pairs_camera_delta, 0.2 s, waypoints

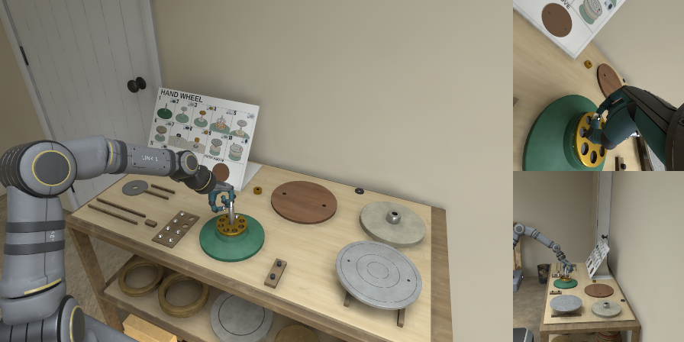R -91 112 939, 9 89 44, 76 -35 54, 5, tips 15 26 90, 15 50 91, 5 37 53. Base. Camera 701, 2 -84 -55

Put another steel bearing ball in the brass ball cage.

position x=+11 y=+16 z=+9 rotation rx=-0.8 ry=-2.4 rz=-1.6 grip=-5 thumb thumb_x=+1 thumb_y=+5 thumb_z=-2 index index_x=+1 index_y=-6 index_z=-3 middle middle_x=+0 middle_y=+0 middle_z=+1 | base forward=+0 left=+0 turn_left=+0.0
